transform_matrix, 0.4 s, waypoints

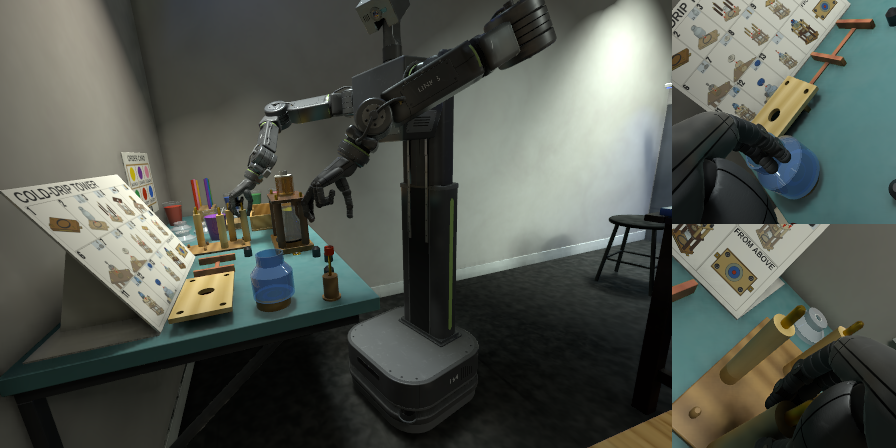R 559 -208 846, 0 0 -100, 98 -18 0, 18, tips 13 22 104, 20 53 106, 5 53 105, -8 34 55, -18 33 50. L 503 299 905, 0 0 -100, -87 50 0, 65, tips 13 0 105, 20 -78 105, 5 -78 105, -8 -34 55, -18 -33 50. Base. Camera 803 832 1032, -49 -84 -24, -85 52 -7
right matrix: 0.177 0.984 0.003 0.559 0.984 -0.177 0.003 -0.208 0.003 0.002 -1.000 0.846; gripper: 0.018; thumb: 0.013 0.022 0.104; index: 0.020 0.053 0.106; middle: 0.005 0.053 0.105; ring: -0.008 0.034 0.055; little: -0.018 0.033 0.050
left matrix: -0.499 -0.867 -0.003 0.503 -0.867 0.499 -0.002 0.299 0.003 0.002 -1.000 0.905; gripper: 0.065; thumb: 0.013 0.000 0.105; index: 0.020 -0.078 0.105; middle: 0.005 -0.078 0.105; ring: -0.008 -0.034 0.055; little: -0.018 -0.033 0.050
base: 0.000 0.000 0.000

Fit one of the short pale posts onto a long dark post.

right matrix: 0.151 0.988 0.001 0.559 0.988 -0.151 0.002 -0.208 0.002 0.001 -1.000 0.865; gripper: 0.002; thumb: 0.013 0.033 0.102; index: 0.019 0.049 0.103; middle: 0.005 0.046 0.103; ring: -0.008 0.034 0.052; little: -0.017 0.033 0.046
left ring: -0.008 -0.034 0.056; little: -0.017 -0.033 0.049
